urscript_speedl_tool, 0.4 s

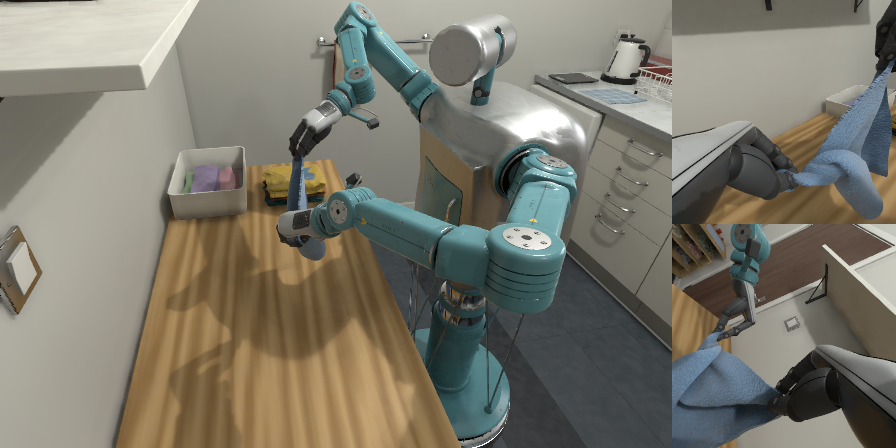R -86 412 897, -54 84 -7, -48 -37 -79, 0, tips 18 39 125, 21 53 126, 4 45 125. L -75 526 720, -1 85 53, 100 4 -5, 0, tips 14 -42 124, 22 -49 125, 4 -48 126. Base. Camera 772, 0 56 83, 100 0 0

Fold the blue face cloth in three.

speedl(in_tool([0.010, 0.018, -0.027, -0.20, -0.17, -0.40]), a=5) # right
rq_move(255) # right
set_thumb([0.000, 0.000, 0.000]) # right
set_index([0.000, 0.000, 0.000]) # right
set_middle([0.000, 0.000, 0.000]) # right
speedl(in_tool([0.008, -0.018, 0.050, -0.15, 0.41, 0.09]), a=5) # left
rq_move(255) # left
set_thumb([0.000, 0.000, 0.000]) # left
set_index([0.000, 0.000, 0.000]) # left
set_middle([0.000, 0.000, 0.000]) # left
set_base([0.000, 0.000, 0.000])
